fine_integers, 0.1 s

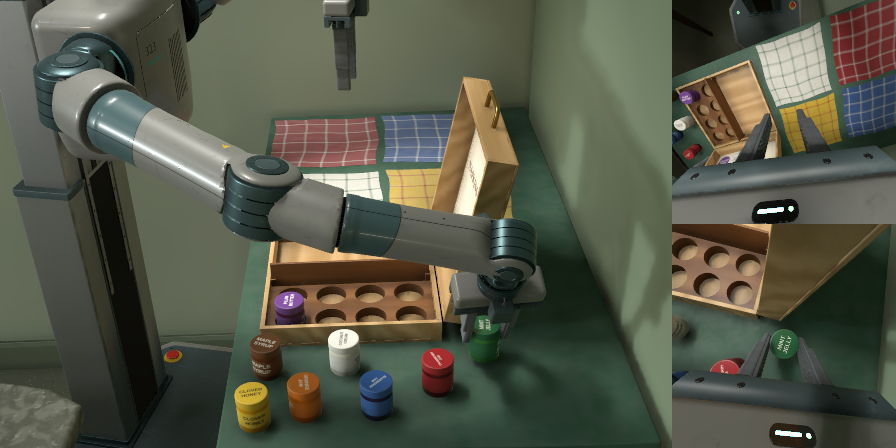R 750 -299 853, -14 43 -89, 95 31 0, 48. L 449 90 1108, 0 -1 -100, -5 100 -1, 47. Base. Camera 829 -1424 1751, -23 82 -52, 97 23 -5
74977,-29883,85305,-16073,-22142,-3898,4754,44872,8955,110805,-713,31402,-90,4677,0,0,0

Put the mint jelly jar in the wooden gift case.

75531,-31657,89226,-16075,-22150,-3889,4162,44838,8968,110835,-713,31395,-96,4677,-1,3,1
